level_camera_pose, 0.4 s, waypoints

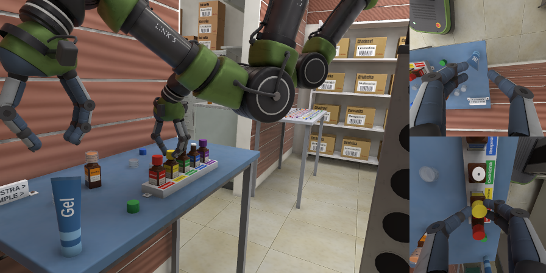R -88 206 733, 6 100 -3, 91 -7 -42, 18, tips 0 -17 144, 12 18 146, -12 18 146. L -217 92 385, 5 100 5, -68 7 -73, 34, tips 0 26 146, 12 -25 147, -12 -25 147. Base. Camera 1091, 1 22 98, 100 -4 0
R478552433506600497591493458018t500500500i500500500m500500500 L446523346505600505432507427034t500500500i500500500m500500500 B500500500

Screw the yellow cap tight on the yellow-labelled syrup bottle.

R478552434501600494519494402002t500515494i500486495m500487496
